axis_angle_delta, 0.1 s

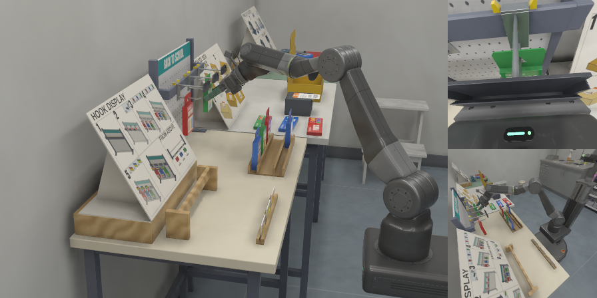R 757 -382 970, 81 2 -59, 3 -100 0, 69. Base. Camera 243 1537 1508, 22 -91 -35, -97 -24 1

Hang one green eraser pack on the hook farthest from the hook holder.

position: 0.5 -0.1 -0.2; rotation: -0.30 -0.91 -0.28 0.2; gripper: 6.3
base: 0.0 0.0 0.0
